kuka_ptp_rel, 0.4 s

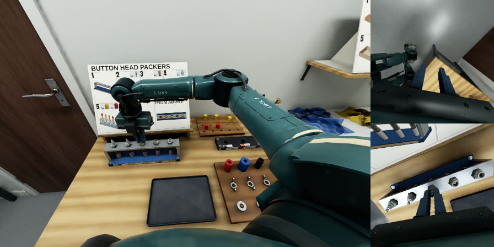R joints 91 22 -93 82 -90 88 -87, 514 -82 116, 0 -2 -100, -54 -84 2, 10. L joints 142 77 -123 125 -72 99 -44, 329 330 238, 1 1 -100, 100 0 1, 29. Torso joints 380. Base. Head -30 39. Camera 103 -43 499, 67 -39 -63, -51 -86 0

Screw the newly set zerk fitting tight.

R: PTP_REL {A1 -0.39, A2 0.26, A3 0.58, A4 0.32, A5 -0.24, A6 0.11, A7 49.93}
R: GRIP(6.1)
